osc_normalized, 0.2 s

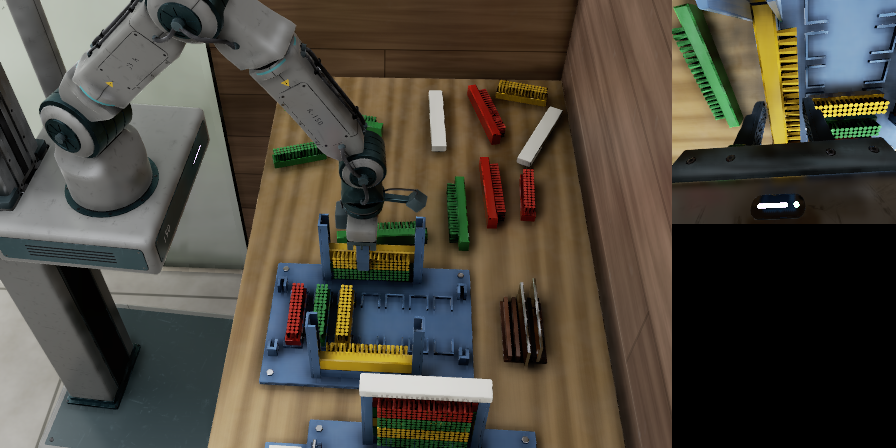R 516 -51 888, 0 0 -100, 7 -100 0, 42. Base. Camera 636 -889 1928, -13 65 -75, 99 15 -4

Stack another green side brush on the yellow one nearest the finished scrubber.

[-0.006, 0.027, 0.153, 0.000, 0.000, 0.000, 0.24, 0.000, 0.000, 0.000]
